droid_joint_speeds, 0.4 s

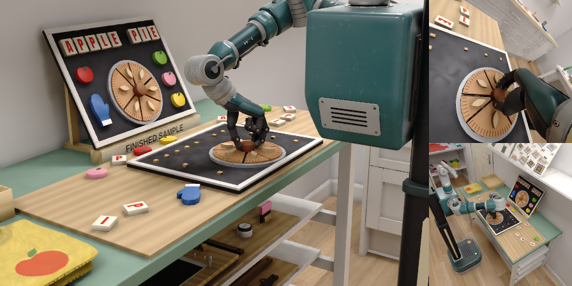R joints 101 33 -119 110 -78 103 15, 404 -164 51, -3 -3 -100, -53 -85 4, 27, tips 15 26 124, 24 68 125, 6 68 125, -10 43 56, -22 42 51. Torso joints 628. Base. Camera -315 965 480, 56 -77 -30, -81 -58 -2

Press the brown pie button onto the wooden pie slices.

[-0.01, 0.00, 0.00, -0.01, -0.01, -0.01, 0.00, 0.70, -0.012, -0.102, 0.045, 0.007, 0.053, 0.017, 0.000, 0.056, 0.023, 0.000, 0.000, 0.000, 0.000, 0.000, 0.000, 0.001, 0.000, 0.000, 0.000]
